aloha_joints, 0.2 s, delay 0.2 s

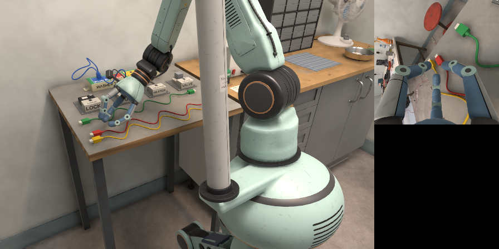R joints -17 20 127 79 50 29, 304 307 851, -12 79 -60, 8 -60 -80, 24, tips 0 -20 146, 17 10 147, -18 10 147. Torso joints 161. Base. Camera -489 557 1317, 70 -49 -52, -56 -83 3
[-0.290, 0.352, 2.220, 1.380, 0.880, 0.504, 0.17, 0.000, -0.020, 0.146, 0.017, 0.010, 0.147, -0.018, 0.010, 0.147, 0.161, 0.000, 0.000, 0.000]

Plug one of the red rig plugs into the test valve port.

[-0.362, 0.436, 2.172, 1.441, 0.850, 0.459, 0.17, 0.000, -0.020, 0.146, 0.017, 0.010, 0.147, -0.017, 0.010, 0.147, 0.161, 0.000, 0.000, 0.000]
